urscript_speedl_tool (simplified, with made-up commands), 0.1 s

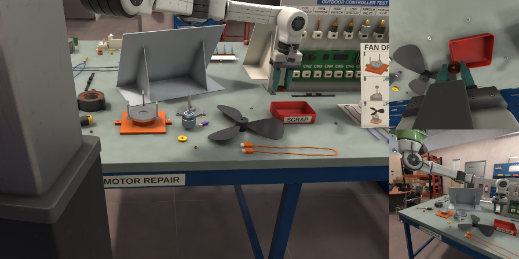R 324 474 1133, -1 100 -1, 99 1 10, 31. Base. Camera 1479, 2 51 86, 100 -4 0

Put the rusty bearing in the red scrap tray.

speedl(in_tool([-0.037, 0.106, 0.116, 0.00, 0.00, 0.00]), a=5)
rq_move(255)
set_base([0.000, 0.000, 0.00])
